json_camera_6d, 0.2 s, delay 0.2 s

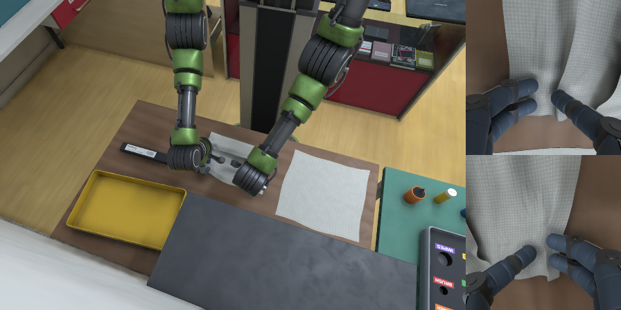R -95 34 994, 6 39 92, -34 87 -35, 10, tips 0 -16 145, 12 11 145, -12 12 145. L 83 88 959, 6 39 92, 35 -87 35, 13, tips 0 17 146, 12 -14 146, -12 -13 146. Base. Camera 902, -2 -48 -88
{"right": {"position": [-0.095, 0.034, 0.994], "rotation": [0.938, 0.291, -0.191, -0.341, 0.872, -0.350], "gripper": 0.010, "thumb": [0.000, -0.016, 0.145], "index": [0.012, 0.011, 0.145], "middle": [-0.012, 0.012, 0.145]}, "left": {"position": [0.083, 0.088, 0.959], "rotation": [-0.936, -0.297, 0.187, 0.346, -0.871, 0.350], "gripper": 0.013, "thumb": [0.000, 0.017, 0.146], "index": [0.012, -0.014, 0.146], "middle": [-0.012, -0.013, 0.146]}, "base": [0.000, 0.000, 0.000]}

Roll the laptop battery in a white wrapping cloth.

{"right": {"position": [-0.101, 0.051, 0.988], "rotation": [0.938, 0.291, -0.190, -0.342, 0.872, -0.349], "gripper": 0.019, "thumb": [0.000, -0.017, 0.145], "index": [0.012, 0.020, 0.149], "middle": [-0.012, 0.018, 0.148]}, "left": {"position": [0.078, 0.103, 0.953], "rotation": [-0.936, -0.296, 0.188, 0.346, -0.871, 0.350], "gripper": 0.017, "thumb": [0.000, 0.016, 0.145], "index": [0.012, -0.017, 0.148], "middle": [-0.012, -0.018, 0.148]}, "base": [0.000, 0.000, 0.000]}
